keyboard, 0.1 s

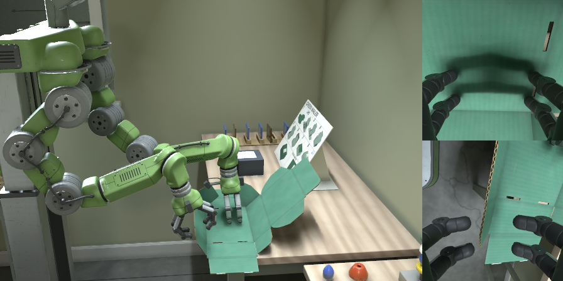R -51 747 1233, 30 95 8, 91 -31 26, 46, tips 18 -31 130, 18 31 131, -18 30 130, -18 -30 130. L 65 800 1444, 10 99 0, -4 1 100, 89, tips 18 52 146, 18 -52 146, -18 -52 147, -18 52 147. Base. Camera 1599, -1 34 94, 100 2 0

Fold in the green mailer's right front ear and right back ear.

R> a1 f1 x1 L> x1
